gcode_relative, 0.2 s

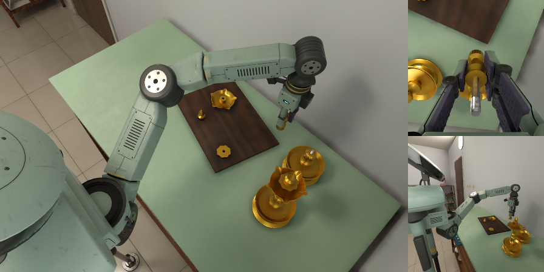R 784 -95 191, 0 0 -100, 99 14 0, 23. Base. Camera 278 -312 901, 34 40 -85, 75 -66 -1

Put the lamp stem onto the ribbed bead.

G91 G1 X6.2 Y-46.7 Z2.8 A-0.1 B-0.3 C5.2 S0.3
